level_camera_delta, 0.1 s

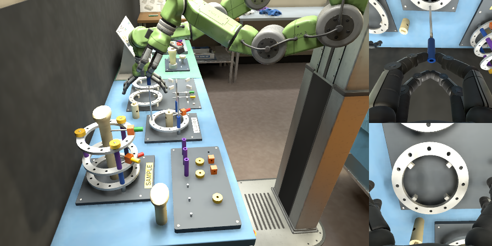R -183 524 1078, -1 100 9, 100 0 8, 126, tips 18 -95 132, 18 95 133, -18 94 134, -18 -96 133. L -142 332 853, -50 86 -8, 9 -4 -99, 8, tips 18 13 146, 18 -11 146, -18 -5 146, -18 5 146. Base. Camera 564, 0 54 84, 100 0 0

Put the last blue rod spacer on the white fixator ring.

R500500500t500501500i500500500m500501499r500500500 L499501500500500500492t500487494i500517492m500520490r500480490 B500500500
